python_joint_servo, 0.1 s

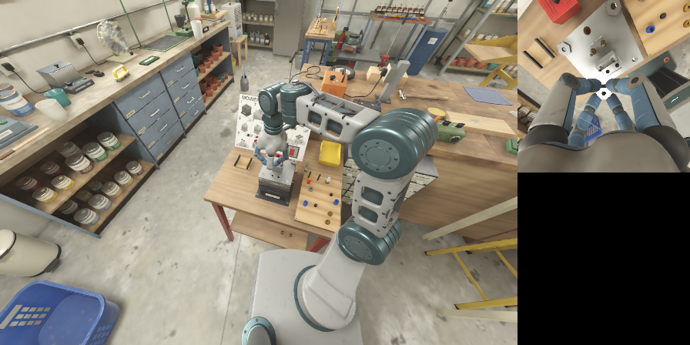R joints 31 -80 13 93 1 74 -133, 452 200 238, 0 -1 -100, -100 -2 0, 18, tips 0 -18 157, 18 0 157, 0 19 157, -19 0 157. Torso joints 581. Base. Camera 13 176 748, 60 10 -80, 16 -99 0
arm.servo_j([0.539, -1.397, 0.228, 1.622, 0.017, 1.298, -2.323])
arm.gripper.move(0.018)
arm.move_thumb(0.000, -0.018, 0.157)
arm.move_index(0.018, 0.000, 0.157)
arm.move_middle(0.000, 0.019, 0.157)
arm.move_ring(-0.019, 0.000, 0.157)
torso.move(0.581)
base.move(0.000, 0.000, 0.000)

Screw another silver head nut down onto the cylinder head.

arm.servo_j([0.561, -1.460, 0.324, 1.597, -0.004, 1.223, -2.461])
arm.gripper.move(0.004)
arm.move_thumb(0.000, -0.008, 0.152)
arm.move_index(0.001, 0.000, 0.148)
arm.move_middle(0.000, 0.003, 0.148)
arm.move_ring(-0.003, 0.000, 0.148)
